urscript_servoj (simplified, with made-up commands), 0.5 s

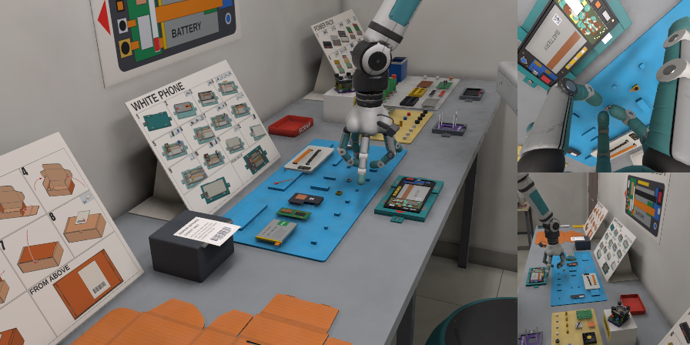R joints -18 28 121 0 29 42, 489 137 62, 3 1 -100, 91 -41 2, 18, tips 0 -17 133, 113 -37 129, 10 13 133, -10 13 133, -112 -36 130. Torso joints 705. Base. Camera 519 1361 576, 16 -90 -39, -99 -15 -6
servoj([-0.3086, 0.4963, 2.1144, -0.0055, 0.4987, 0.7393])
rq_move(226)
set_thumb([0.000, -0.017, 0.133])
set_index([0.113, -0.037, 0.129])
set_middle([0.010, 0.013, 0.133])
set_ring([-0.010, 0.013, 0.133])
set_little([-0.112, -0.036, 0.130])
set_torso([0.705])
set_base([0.000, 0.000, 0.0000])

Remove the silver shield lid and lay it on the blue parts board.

servoj([-0.4408, 0.4539, 2.1910, -0.0330, 0.4674, 0.1791])
set_middle([0.009, 0.013, 0.133])
set_little([-0.114, -0.037, 0.128])
